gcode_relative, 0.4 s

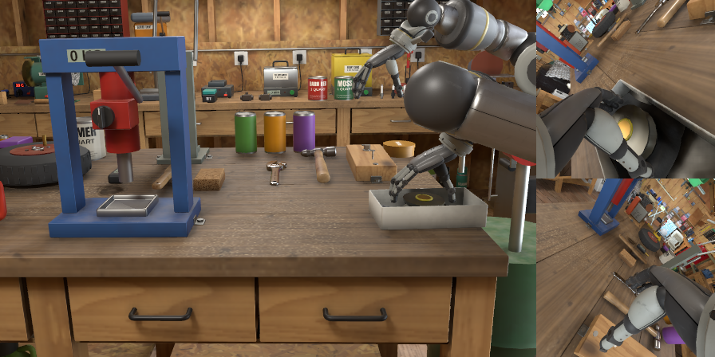R 555 -390 219, 0 0 -100, 100 0 0, 81, tips 13 -10 103, 18 89 104, 3 90 105, -11 90 102, -24 88 86. L 500 -145 41, 0 0 -100, -98 20 0, 81, tips 13 15 101, 17 -94 101, 3 -94 102, -11 -95 100, -24 -92 82. Camera 755 914 368, 5 -96 -26, -100 -4 -2

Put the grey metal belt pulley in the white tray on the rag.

T2 G91 G1 X0.7 Y0.8 Z34.7
T2 M100 (thumb) -0.8 -1.0 0.0
